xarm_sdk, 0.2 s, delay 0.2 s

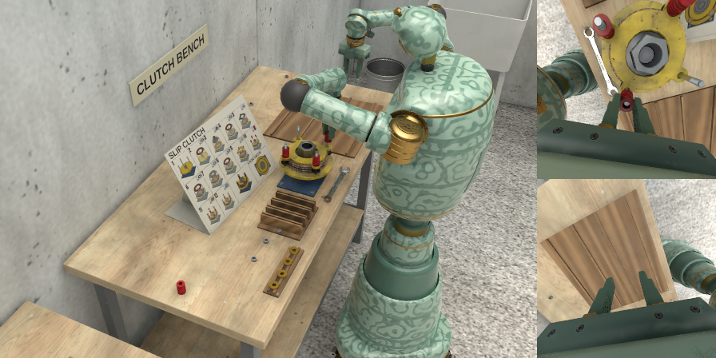R 369 -390 216, 0 0 -100, -98 20 0, 43. L 338 -41 160, -1 0 -100, 86 -51 0, 22. Base. Camera -143 1514 1273, 32 -70 -63, -91 -41 -1
right.set_servo_cartesian([369.3, -390.2, 216.1, 180.0, 0.0, -101.4])
right.set_gripper_position(331)
left.set_servo_cartesian([337.7, -40.7, 160.2, -179.7, 0.1, 59.5])
left.set_gripper_position(172)
base.move(0.0, 0.0, 0.0)

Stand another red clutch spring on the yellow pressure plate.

right.set_servo_cartesian([369.3, -390.1, 216.2, 180.0, 0.0, -101.4])
left.set_servo_cartesian([337.4, -40.4, 135.6, -180.0, -0.2, 59.5])
left.set_gripper_position(264)
base.move(0.0, 0.1, 0.0)
